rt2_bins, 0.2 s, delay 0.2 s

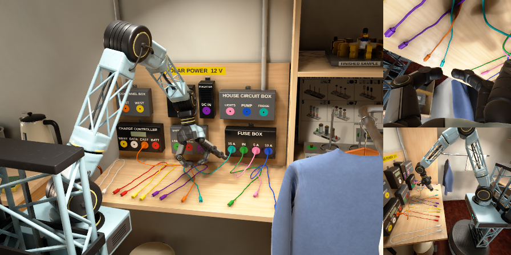R 586 -204 123, -20 -21 -96, 65 -76 3, 17, tips 0 -21 158, 30 125 157, 0 19 160, -30 125 157. Base. Camera -755 -720 836, 87 34 -35, 35 -94 -5

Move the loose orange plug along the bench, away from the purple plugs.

0 110 135 112 125 128 80 227 128 128 128 128 128 128 128 128 128 128 128 128 128 128 128
